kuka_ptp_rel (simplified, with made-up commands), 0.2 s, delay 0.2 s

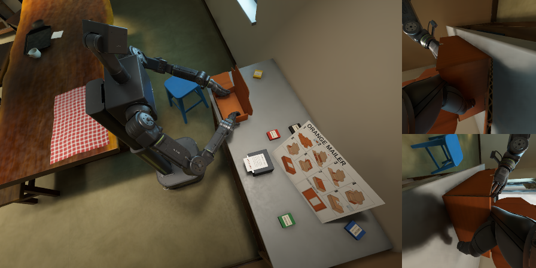R joints 33 38 -61 90 50 -27 -60, 551 -105 28, 67 -5 -74, 4 100 -3, 32, tips 15 19 105, 21 63 105, 3 64 105, -11 63 102, -23 63 92. L joints 18 36 -44 92 48 -19 -79, 553 131 36, 83 4 -56, -4 100 0, 0, tips 13 -38 102, 19 -48 103, 4 -48 101, -10 -64 102, -23 -66 92. Torso joints 832. Base. Camera 305 -661 1119, -1 45 -89, 95 -27 -14

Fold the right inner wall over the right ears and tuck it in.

R: PTP_REL {A1 0.03, A2 0.05, A3 0.02, A4 0.10, A5 -0.03, A6 -0.08, A7 0.07}
R: GRIP(30.0)
R: SET_thumb({thumb_x -1.0, thumb_y -0.1, thumb_z -0.1})
R: SET_middle({middle_x 0.0, middle_y -1.2, middle_z 0.4})
L: PTP_REL {A1 0.01, A2 0.01, A3 -0.02, A4 -0.02, A5 0.05, A6 0.02, A7 -0.03}
